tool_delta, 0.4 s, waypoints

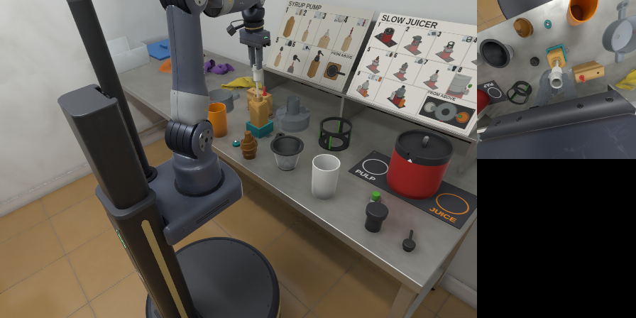R 25 437 1097, 0 100 -1, -64 1 77, 24. Base. Camera 727, -6 62 78, 100 9 0

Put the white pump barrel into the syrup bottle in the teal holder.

R500500566500500500496 B500500500
